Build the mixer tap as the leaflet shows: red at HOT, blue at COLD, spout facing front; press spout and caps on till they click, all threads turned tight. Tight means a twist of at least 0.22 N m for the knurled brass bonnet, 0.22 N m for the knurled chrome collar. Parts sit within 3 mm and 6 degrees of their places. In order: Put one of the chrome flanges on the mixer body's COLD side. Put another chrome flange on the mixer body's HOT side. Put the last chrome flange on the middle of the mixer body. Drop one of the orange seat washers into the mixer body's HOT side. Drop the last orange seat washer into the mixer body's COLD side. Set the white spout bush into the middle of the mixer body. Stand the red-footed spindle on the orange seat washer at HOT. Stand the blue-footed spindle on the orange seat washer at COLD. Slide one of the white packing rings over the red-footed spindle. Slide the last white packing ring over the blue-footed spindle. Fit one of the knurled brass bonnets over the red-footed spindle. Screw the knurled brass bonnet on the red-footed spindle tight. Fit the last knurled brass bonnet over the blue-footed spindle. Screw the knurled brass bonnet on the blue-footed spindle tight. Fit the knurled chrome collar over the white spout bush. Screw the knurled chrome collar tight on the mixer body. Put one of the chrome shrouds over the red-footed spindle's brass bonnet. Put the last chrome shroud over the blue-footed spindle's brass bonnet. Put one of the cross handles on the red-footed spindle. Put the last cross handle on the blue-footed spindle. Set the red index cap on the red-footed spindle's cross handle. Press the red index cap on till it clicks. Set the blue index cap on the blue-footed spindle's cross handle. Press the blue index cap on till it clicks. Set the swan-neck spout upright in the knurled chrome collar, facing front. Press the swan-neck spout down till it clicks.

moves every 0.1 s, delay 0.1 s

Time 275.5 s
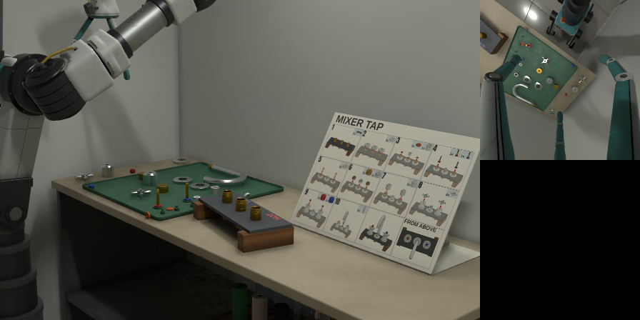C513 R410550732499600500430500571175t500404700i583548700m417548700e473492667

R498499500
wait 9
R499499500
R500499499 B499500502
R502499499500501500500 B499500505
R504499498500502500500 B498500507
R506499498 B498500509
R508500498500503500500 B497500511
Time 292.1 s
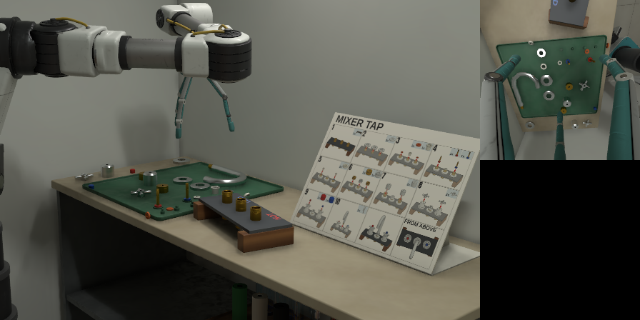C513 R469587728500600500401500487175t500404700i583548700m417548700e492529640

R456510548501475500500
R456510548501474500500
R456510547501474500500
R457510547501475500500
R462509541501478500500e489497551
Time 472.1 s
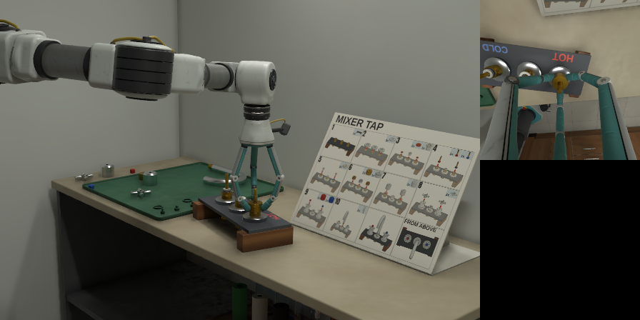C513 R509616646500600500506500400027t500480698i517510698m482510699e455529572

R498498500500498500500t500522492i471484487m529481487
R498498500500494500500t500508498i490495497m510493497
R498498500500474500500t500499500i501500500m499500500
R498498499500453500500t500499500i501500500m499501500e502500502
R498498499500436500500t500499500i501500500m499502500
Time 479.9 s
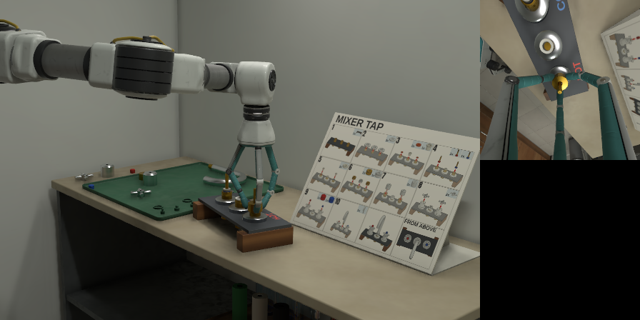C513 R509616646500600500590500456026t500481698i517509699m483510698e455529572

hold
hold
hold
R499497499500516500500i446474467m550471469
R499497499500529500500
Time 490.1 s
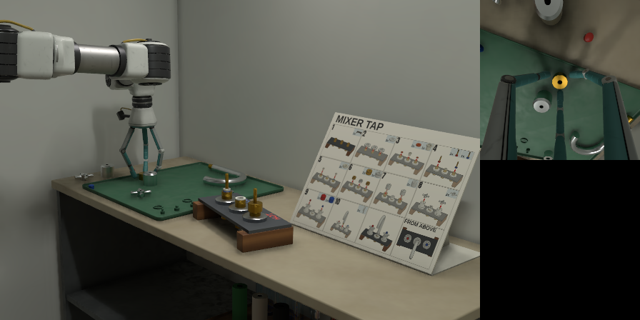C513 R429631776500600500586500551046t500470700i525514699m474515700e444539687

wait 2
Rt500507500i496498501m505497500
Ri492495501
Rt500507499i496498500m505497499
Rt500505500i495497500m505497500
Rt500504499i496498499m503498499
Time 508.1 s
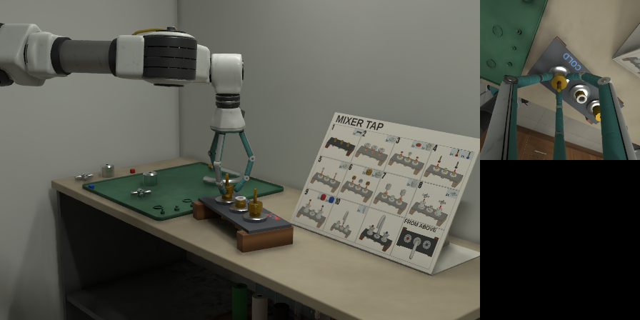C513 R493615680500600500570500428032t500476699i518512699m480510699e465526593

R498499500500426500500t500494500i506503500m496503500
R498499499500425500500m496503500
R498499499500425500500t500499500
R498498499500425501500i501500500
R498499500500426501500
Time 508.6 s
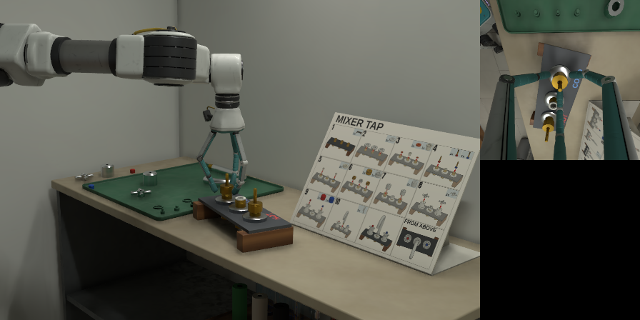C513 R493615680500600500596500527045t500470699i525515699m475514699e465526593

R499499500500426500500
R499499500500426500500
R499498499500425500500
R498498499500425500500
R498498500500426500500
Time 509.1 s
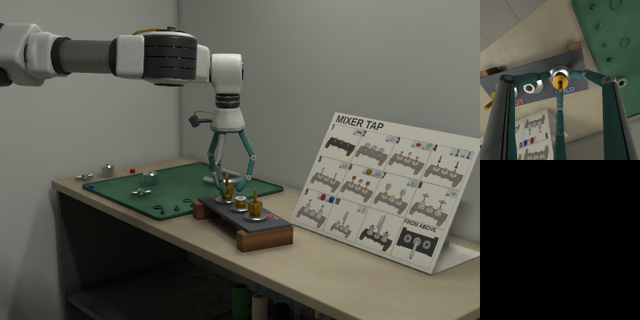C513 R493615680500600500533500594045t500471699i525515699m475514699e465526593

R498498500500426500500
R499498500500426500500
R499499499500425500500
R499499499500425500500
R498499499500425500500
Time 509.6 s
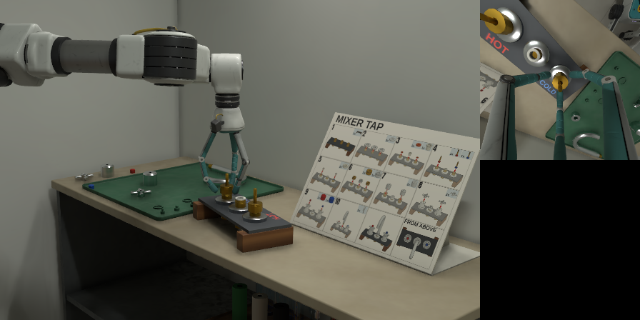C513 R493615680500600500426500567045t500471699i525515699m475514699e465526593

R498498500500426500500
R499498500501426500500
R499498499501426500500
R499498499500425500500
R498498499500425500500
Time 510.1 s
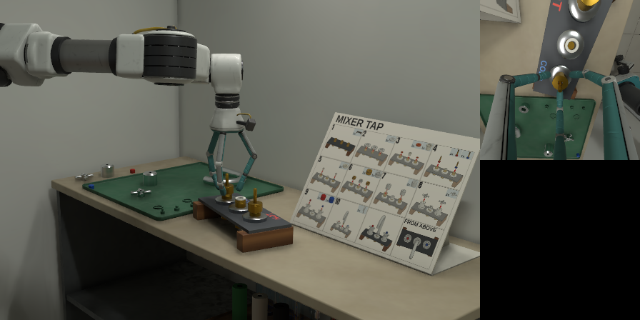C513 R493615680500600500406500467045t500471699i525515699m475514699e465526593

R498499500500429500500
R498499500500450500500
R499499499500473500500
hold
hold
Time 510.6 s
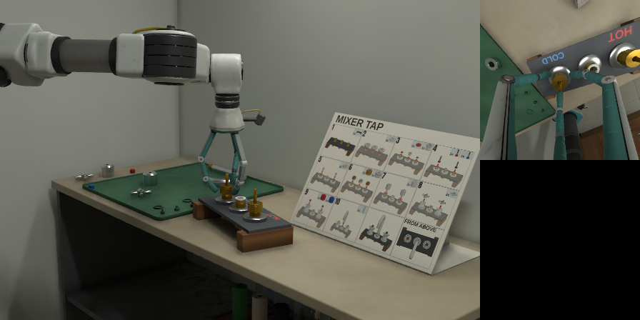C513 R493615680500600500464500407045t500471699i525515699m475514699e465526593

hold
R498498500
Rt500504500i496497500m504498500
Rt500509500m508495500
Rt500504500i496498500m504498500
Rt500503500i496498500m504498500
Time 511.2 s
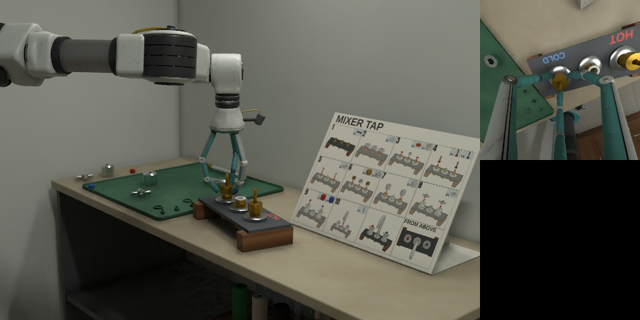C513 R493615680500600500465500406034t500477699i522512699m480511699e465526593

Rt500498500i496498500m500501500
Rt500504499i494496498m507496498
Rt500513496i485491494m517490494
Rt500515496i483490493m519489493
Rt500517495i479488492m522487492
Rt500519494i475486490m526485490
R499498499t500521493i473484488m528484488
hold
R499498499500512500500t500522492i472483487m529483487
R499498499500535500500t500523492i471483487m530483487
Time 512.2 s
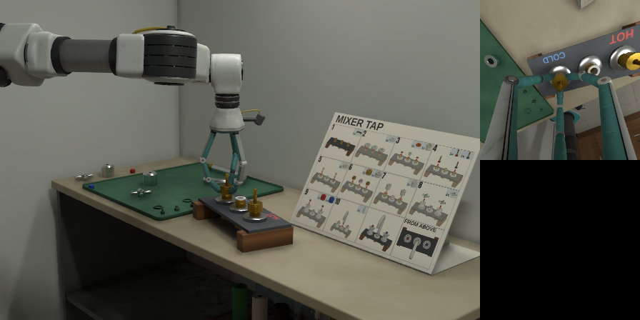C513 R493615680500600500465500406028t500480698i517510698m483510699e465526593

R499498499500557499500i470483487m530482486
R499498499500570499500t500524492i469482486m531482486
R499498499500574499500t500524491m532481485
R499498499500575500500t500527490i465479483m536479482
R499498499500575500500t500529489i463478481m538477481
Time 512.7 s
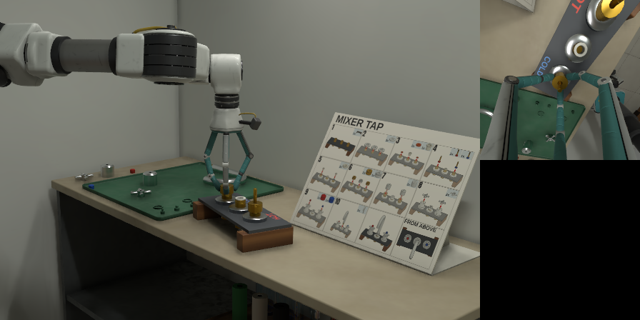C513 R493615680500600500407500463027t500480698i517510698m483511699e465525593

R499498499500575500500m538477480
R499498499500575499500
R499498499500575499500
R499498499500575500500
R499498499500575500500
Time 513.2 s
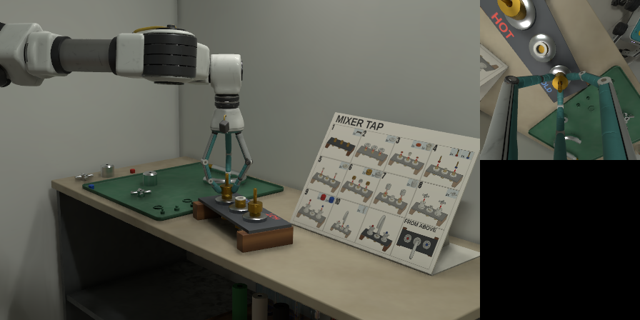C513 R493615680500600500417500556027t500480698i517511698m483511698e465525593

R499498499500575500500
R499498499500575500500
R499498499500575500500
R499498499500575500500
R498498499499575500500
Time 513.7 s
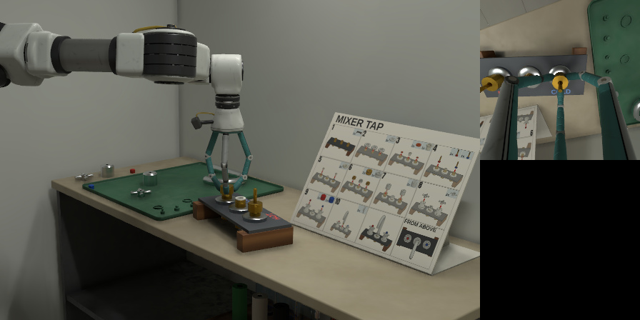C513 R493615680500600500520500598027t500480698i518510698m484511698e465525593

R498498499499575500500
R498498500500575500500i461478480m536477481
R499498499500575499500
R499498499500575499500
R499498500500575500500
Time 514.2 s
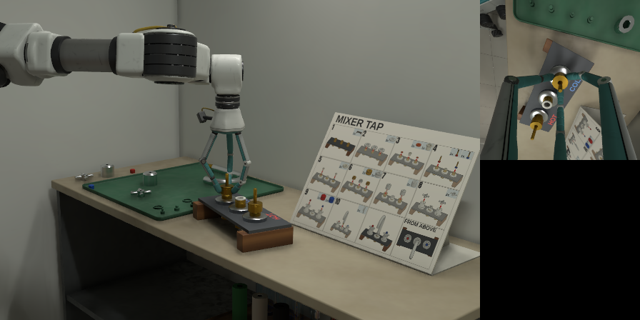C513 R493615680500600500596500529027t500480698i518510698m484510698e465525593

R499498500500575500500
R499498500500575500500
R499498499500575500500
R499498499500575499500
R499498499500562499500
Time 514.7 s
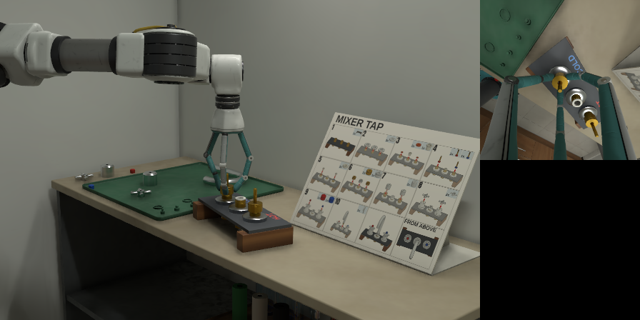C513 R493615680499600500571501429027t500480698i517510698m484510698e465525593

R499498499500539500500
R499498499500518500500i462479481m538478481
hold
hold
hold
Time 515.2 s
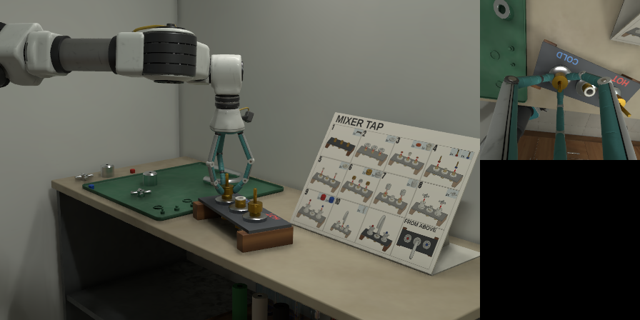C513 R492615680500600500532500405027t500480698i517510698m484510698e465525593

R499498499500498500500t500522492i471483487m529483487
R499498499500493500500t500508498i490494497m510494497
R499498499500473500500t500499500i501500500m499500500
R499498500500451500500t500499500i501501500m499501500
R499498500500434500500t500499500i502501500m500502500
R499498500500428500500t500499500i502501500m500502500
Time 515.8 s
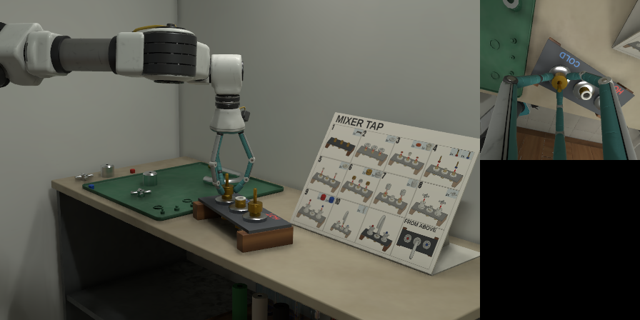C513 R493615680500600500546500411031t500478698i518511699m481510699e465525593

R499499499500426500500t500497500i503501500m498502500
R498499499500426500500
R498499499500425500500
R498498500500425500500t500499500i502501500m497501500
R498498500500425501500t500498501i503501500m497501500
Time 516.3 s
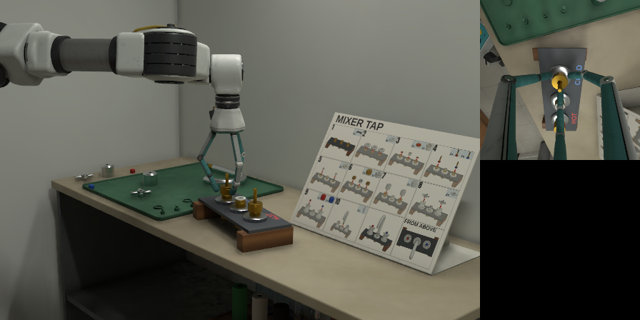C513 R493615680500600500600500505038t500474698i522513699m479513699e465525593

R498498500500426501500t500498501m497501500
R499499500500426501500t500498501i502501501
R499499499500426500500
R499499499500425500500
R499498499501425500500
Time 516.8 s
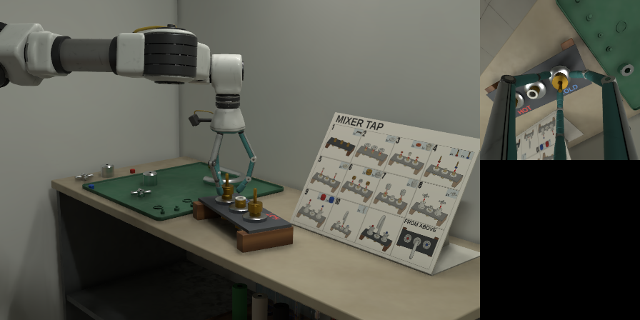C513 R493615680499600500553501585044t500472699i525514699m476514699e465525594

R498498500501425500500
R498498500500426500500
R498499499500426500500
R499499499500426500500
R499499499500425500500
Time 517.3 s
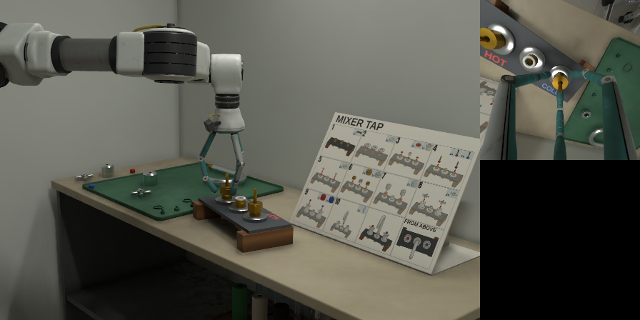C513 R493615680500600500442500581045t500471699i525515700m475514699e465525593

R499498500500425500500
R498498500500425500500
R498498500500426500500
R498498499501426500500
R499498499501426500500
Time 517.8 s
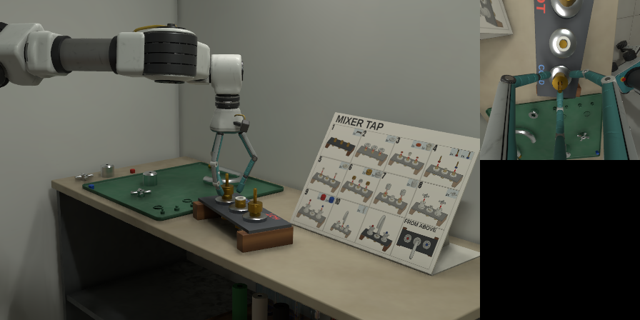C513 R493615680500600500401500487045t500471699i525515700m475514699e465525593

R499498499501425500500
R499499500500429500500e501506499
R499499500500449500500
hold
hold
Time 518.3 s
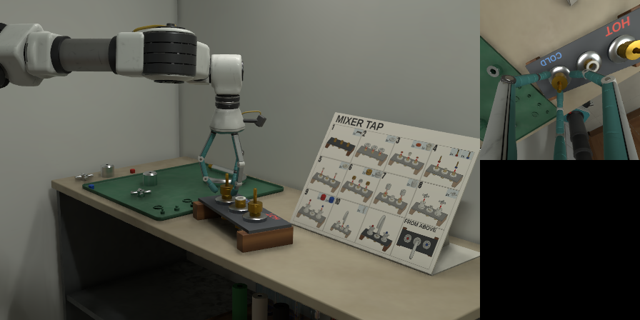C513 R493615680500600500458500409045t500471699i525515700m475514699e465525593

R498498499
hold
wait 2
Rt500503500i497498500m502499500
Rt500505500i495497500m504498500
Rt500505500i495497500
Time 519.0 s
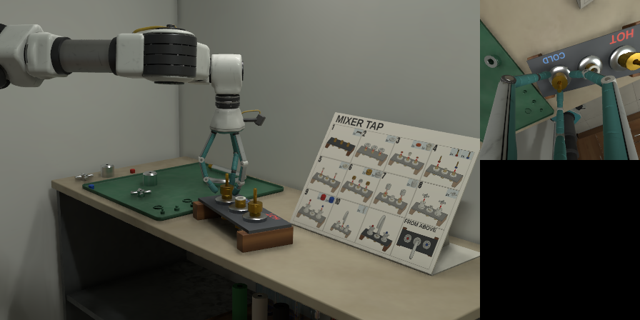C513 R493615680500600500465500406045t500471699i525515700m475514699e465525593

Rt500505500i495497500m503498501
Rt500505500i496498500m503498501
Rt500501500m504497500
Rt500510496i487492495m513493495
Rt500520493i475485489m524486490
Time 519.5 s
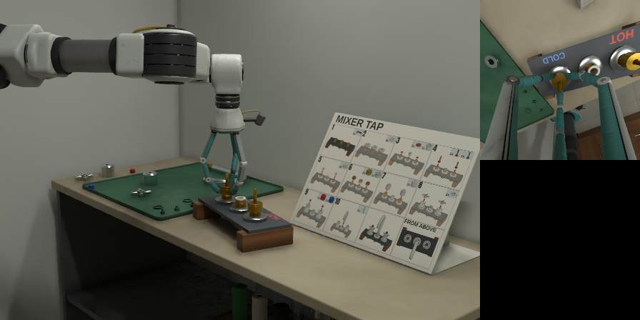C513 R493615680500600500465500406030t500478699i518510700m481511700e465525593

Ri477486490m522487491
Rt500520493i475485489m523486490
Rt500520493m524486489
Rm525485489
R498498499500503499500t500522493i473484489m527484489
R498498499500523499500i472483488m528483488
